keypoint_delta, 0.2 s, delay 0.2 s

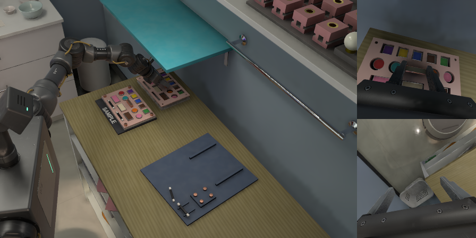R -55 1032 348, 0 100 0, -14 0 99, 110. L -66 1238 1544, 56 76 33, 51 0 -86, 48. Base. Camera 1289, 0 69 72, 100 0 0

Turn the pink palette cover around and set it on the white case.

R500500500 L501505500497501505503501495 B500500500
